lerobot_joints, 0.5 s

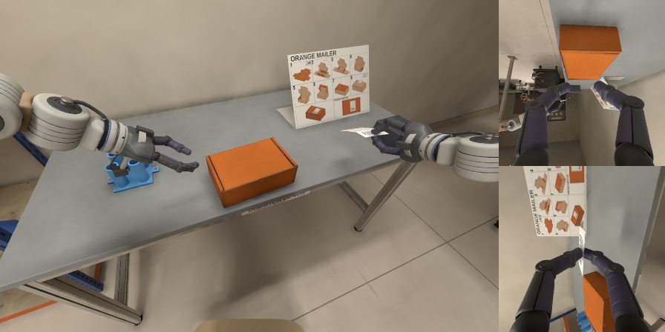R joints 79 72 -85 111 -18 -25 -85, 573 -359 962, 88 20 -42, -41 -10 -91, 0, tips 0 -5 145, 0 5 146. L joints 94 54 -83 114 -48 2 3, 466 144 970, 38 -64 -67, 86 50 0, 36, tips 0 27 146, 0 -25 147. Torso joints 428. Base. Head 0 45. Camera 110 -1 1299, 71 0 -71, 0 -100 0
{"right_j1.pos": 79.2, "right_j2.pos": 72.5, "right_j3.pos": -85.3, "right_j4.pos": 110.8, "right_j5.pos": -18.4, "right_j6.pos": -25.2, "right_j7.pos": -85.5, "right_grip.pos": 0, "right_thumb_x.pos": 0.0, "right_thumb_y.pos": -5.3, "right_thumb_z.pos": 144.6, "right_index_x.pos": 0.0, "right_index_y.pos": 4.9, "right_index_z.pos": 145.8, "left_j1.pos": 94.1, "left_j2.pos": 53.8, "left_j3.pos": -83.5, "left_j4.pos": 114.3, "left_j5.pos": -48.4, "left_j6.pos": 2.1, "left_j7.pos": 3.3, "left_grip.pos": 29, "left_thumb_x.pos": 0.0, "left_thumb_y.pos": 27.4, "left_thumb_z.pos": 146.1, "left_index_x.pos": 0.0, "left_index_y.pos": -25.4, "left_index_z.pos": 146.6, "t1.pos": 427.9, "forward.pos": 0.0, "left.pos": 0.0, "turn_left.pos": 0.0, "pan.pos": -0.1, "tilt.pos": 44.9}

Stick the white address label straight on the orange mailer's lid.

{"right_j1.pos": 81.4, "right_j2.pos": 60.1, "right_j3.pos": -86.9, "right_j4.pos": 116.9, "right_j5.pos": -22.6, "right_j6.pos": -40.0, "right_j7.pos": -78.9, "right_grip.pos": 0, "right_thumb_x.pos": 0.0, "right_thumb_y.pos": 20.3, "right_thumb_z.pos": 127.8, "right_index_x.pos": 0.0, "right_index_y.pos": -32.9, "right_index_z.pos": 117.2, "left_j1.pos": 92.9, "left_j2.pos": 47.6, "left_j3.pos": -84.0, "left_j4.pos": 106.4, "left_j5.pos": -46.8, "left_j6.pos": 1.0, "left_j7.pos": 1.3, "left_grip.pos": 31, "left_thumb_x.pos": 0.0, "left_thumb_y.pos": 27.9, "left_thumb_z.pos": 146.0, "left_index_x.pos": 0.0, "left_index_y.pos": -27.0, "left_index_z.pos": 146.5, "t1.pos": 427.0, "forward.pos": 0.0, "left.pos": 0.0, "turn_left.pos": 0.0, "pan.pos": 0.0, "tilt.pos": 44.9}
